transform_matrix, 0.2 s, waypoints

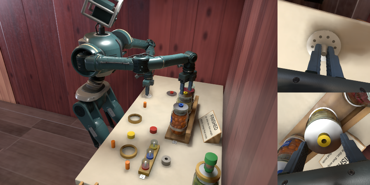R 574 2 211, 0 1 -100, 50 87 1, 64. L 267 219 26, -1 -1 -100, -1 100 -1, 12. Base. Camera 686 -1163 791, -29 83 -47, 94 34 2
right matrix: -0.865 0.502 0.003 0.574 0.502 0.865 0.010 0.002 0.003 0.010 -1.000 0.211; gripper: 0.064
left matrix: -1.000 -0.010 -0.006 0.267 -0.010 1.000 -0.009 0.219 0.006 -0.009 -1.000 0.026; gripper: 0.012
base: 0.000 0.000 0.000

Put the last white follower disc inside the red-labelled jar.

right matrix: -0.865 0.502 0.002 0.574 0.502 0.865 0.010 -0.015 0.003 0.010 -1.000 0.224
left matrix: -1.000 -0.001 -0.006 0.270 -0.001 1.000 -0.009 0.219 0.006 -0.009 -1.000 0.042; gripper: 0.009
